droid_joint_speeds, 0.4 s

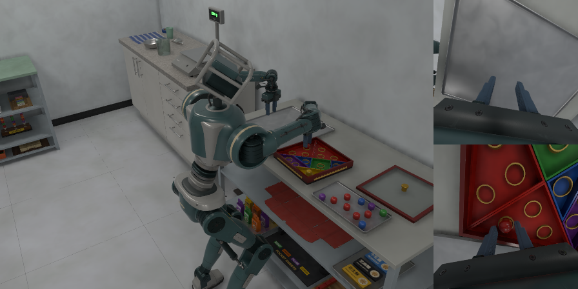R joints 94 -1 -112 54 -74 75 -62, 557 9 47, 1 -1 -100, -91 -41 -1, 36. L joints 96 49 -94 87 -86 90 139, 520 280 132, 1 0 -100, 98 20 1, 43. Torso joints 337. Base. Camera -672 -1299 1118, 40 76 -52, 87 -49 -5

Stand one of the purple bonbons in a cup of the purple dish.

[0.23, 0.44, 0.01, 0.69, -0.03, -0.02, 0.21, 0.67, 0.00, 0.00, 0.00, 0.00, 0.00, 0.00, 0.00, 0.61, 0.000, 0.000, 0.000, 0.000]
